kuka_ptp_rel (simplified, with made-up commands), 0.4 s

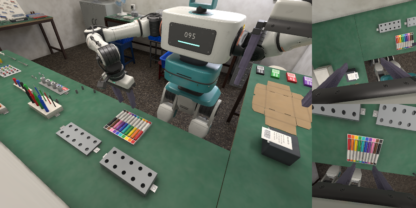R joints 80 38 -80 104 96 -102 -117, 388 -160 143, -23 -2 -97, 6 -100 0, 65. L joints 151 54 -119 98 -54 108 -139, 379 311 413, 0 0 -100, 0 -100 0, 128. Torso joints 340. Base. Camera 769 253 604, -64 -42 -65, -57 82 3

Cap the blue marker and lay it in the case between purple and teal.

R: PTP_REL {A1 0.01, A2 0.15, A3 0.12, A4 0.36, A5 0.10, A6 -0.09, A7 0.22}
